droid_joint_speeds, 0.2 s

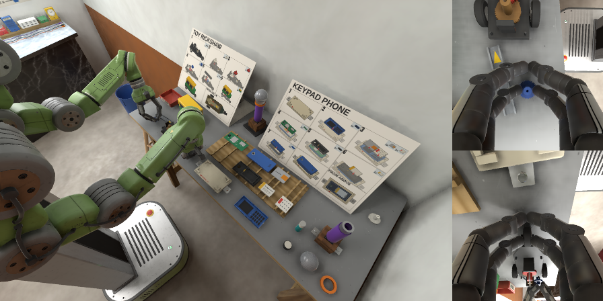R joints -14 -28 71 62 155 124 -25, 439 -31 26, 0 31 -95, -100 1 0, 0, tips 18 -7 146, 18 6 146, -18 11 146, -18 -13 147. L joints 22 -34 79 57 148 144 108, 411 227 37, 0 -42 -91, -100 1 0, 0, tips 18 7 146, 18 -6 146, -18 -14 147, -18 15 147. Torso joints 681. Base. Camera 255 -529 721, 35 47 -81, 79 -61 -1

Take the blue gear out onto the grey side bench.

[0.00, 0.00, 0.00, 0.00, 0.00, 0.00, 0.00, 1.00, 0.000, 0.000, 0.000, 0.000, 0.000, 0.000, 0.000, 0.000, 0.000, 0.000, 0.000, 0.000, 0.00, 0.01, -0.03, 0.00, 0.02, -0.03, 0.01, 1.00, 0.000, 0.000, 0.000, 0.000, 0.000, 0.000, 0.000, 0.000, 0.000, 0.000, 0.000, 0.000, 0.000, 0.000, 0.000, 0.00]
